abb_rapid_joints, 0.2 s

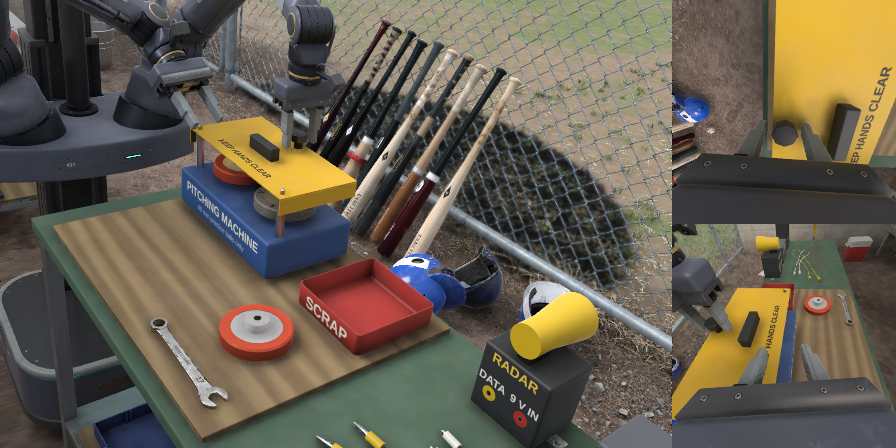R joints -25 39 35 111 77 -58 106, 465 104 240, 80 19 -58, 23 -97 0, 48. L joints 12 32 18 77 -30 76 -167, 532 276 203, 0 0 -100, 3 -100 0, 50. Torso joints 437. Base. Camera 1578 -410 736, -69 53 -50, 55 83 11
T_ROB_R: MoveAbsJ [-24.7,39.1,35.3,111.4,77.1,-58.0,106.1], vmax, fine, tool0;
T_ROB_R: g_MoveTo 48.0;
T_ROB_L: MoveAbsJ [12.2,31.8,17.7,77.1,-30.2,75.8,-166.9], vmax, fine, tool0;
T_ROB_L: g_MoveTo 49.9;
Set_torso [436.5];
Set_base [0.0,0.0,0.0];

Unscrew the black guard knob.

T_ROB_L: MoveAbsJ [12.2,31.9,17.7,77.0,-30.1,75.9,-167.0], vmax, fine, tool0;
T_ROB_L: g_MoveTo 9.9;
Set_base [0.1,0.1,0.0];
